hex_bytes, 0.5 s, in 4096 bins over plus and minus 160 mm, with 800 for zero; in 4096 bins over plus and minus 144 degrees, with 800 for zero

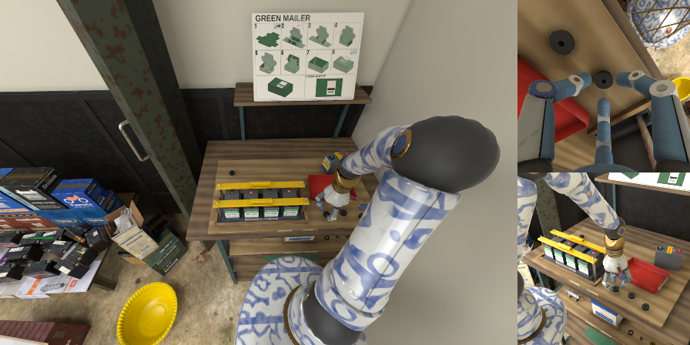R 278 651 385, 0 100 -1, -93 0 -37, 36, tips 0 -26 147, 23 13 146, -23 13 146. Base. Camera 1549, 0 74 67, 100 0 0

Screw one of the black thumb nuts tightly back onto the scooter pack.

8038018E1800800800BEC800800800800800800800800800800800800
